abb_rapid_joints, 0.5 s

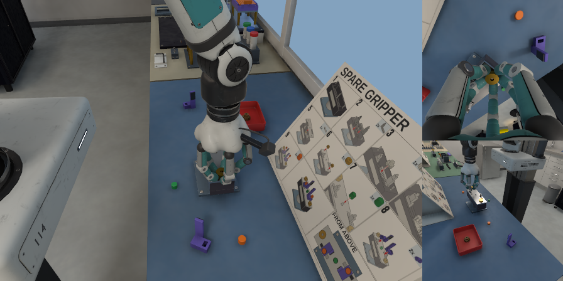R joints -26 22 131 0 28 -147, 409 174 99, 0 0 -100, -99 12 0, 21, tips 0 -20 147, 18 -7 148, 11 13 148, -9 15 148, -18 -5 148. Torso joints 760. Camera 364 -261 548, 4 77 -64, 100 -6 0
MoveAbsJ [-26.3,21.7,130.6,0.0,27.7,-147.0], vmax, fine, tool0;
g_MoveTo 20.7;
Set_thumb [0.0,-20.2,146.7];
Set_index [18.2,-6.6,147.6];
Set_middle [11.0,13.0,148.0];
Set_ring [-9.4,15.1,147.9];
Set_little [-18.2,-5.0,147.9];
Set_torso [760.3];

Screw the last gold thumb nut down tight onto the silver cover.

MoveAbsJ [-26.2,21.9,130.6,0.1,27.4,-85.8], vmax, fine, tool0;
g_MoveTo 2.8;
Set_thumb [0.0,-4.4,138.6];
Set_index [0.7,0.0,136.9];
Set_middle [-2.2,-0.6,135.7];
Set_ring [0.9,-2.4,135.2];
Set_little [2.4,-1.8,135.6];
